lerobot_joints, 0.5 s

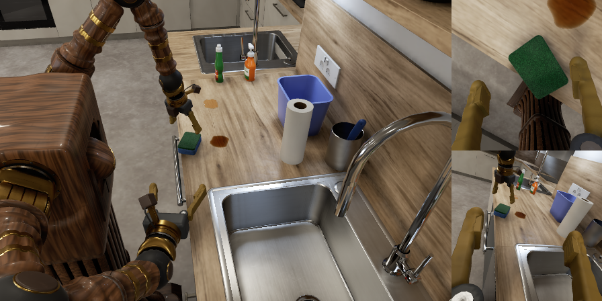R joints 147 55 -1 142 69 -44 1, 329 -129 1150, 28 96 -6, 96 -27 8, 100. L joints 144 1 -12 132 -77 -2 -65, 373 333 1003, 16 17 -97, 74 -67 1, 100. Torso joints 482. Camera 342 -682 1730, 13 75 -64, 99 -17 0
{"right_j1.pos": 146.5, "right_j2.pos": 54.9, "right_j3.pos": -0.8, "right_j4.pos": 141.7, "right_j5.pos": 68.7, "right_j6.pos": -43.5, "right_j7.pos": 1.1, "right_grip.pos": 100, "left_j1.pos": 144.2, "left_j2.pos": 1.4, "left_j3.pos": -11.9, "left_j4.pos": 132.2, "left_j5.pos": -77.5, "left_j6.pos": -2.0, "left_j7.pos": -64.9, "left_grip.pos": 100, "t1.pos": 481.6}

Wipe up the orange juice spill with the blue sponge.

{"right_j1.pos": 146.3, "right_j2.pos": 54.9, "right_j3.pos": -0.6, "right_j4.pos": 141.6, "right_j5.pos": 68.8, "right_j6.pos": -43.5, "right_j7.pos": 1.0, "right_grip.pos": 100, "left_j1.pos": 141.7, "left_j2.pos": 13.8, "left_j3.pos": 9.7, "left_j4.pos": 131.3, "left_j5.pos": -89.5, "left_j6.pos": -37.4, "left_j7.pos": -33.0, "left_grip.pos": 100, "t1.pos": 482.2}
